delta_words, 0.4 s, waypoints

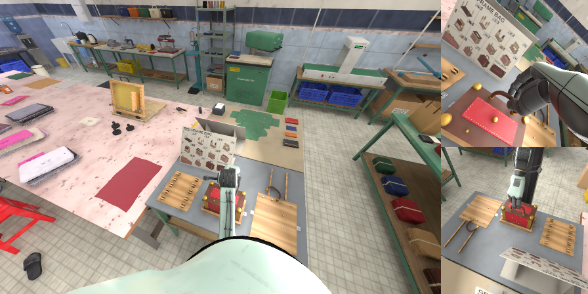R 39 721 432, -2 100 0, 28 1 96, 10, tips 20 41 149, 31 71 149, 9 70 150, -13 49 69. Base. Head 23 46. Camera 940, 0 72 70, 100 0 0

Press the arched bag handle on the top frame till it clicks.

R left 1 up 1 tipaway 0 open 7t500494500i500505500m500505500r500500501 B500500500
